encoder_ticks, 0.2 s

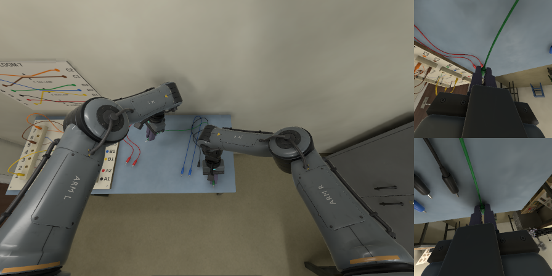R joints 67 -1 -121 61 -67 19 151, 326 -31 17, -49 -3 -87, 6 -100 0, 11. L joints 83 0 -147 47 -73 33 87, 513 262 116, -33 37 -87, -76 -65 0, 11. Torso joints 574. Base. Head 0 69. Camera 216 0 861, 36 0 -93, 0 -100 0
2805,2037,674,2743,1288,2266,3769,11,2998,2050,372,2580,1220,2423,3039,11,574,0,0,2048,2048,2830

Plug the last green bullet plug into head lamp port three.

2804,2035,673,2741,1289,2266,3769,0,2998,2051,372,2581,1220,2423,3039,0,574,0,0,2048,2050,2830
